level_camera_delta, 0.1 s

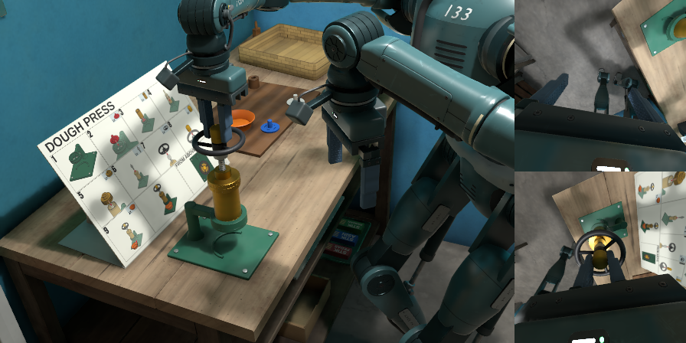R -106 500 869, -1 100 0, -85 -1 53, 25. L 99 492 700, 0 100 0, -27 0 96, 110. Base. Camera 767, -4 56 83, 100 8 0

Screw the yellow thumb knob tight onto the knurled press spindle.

R500500500500544500475 L500500500
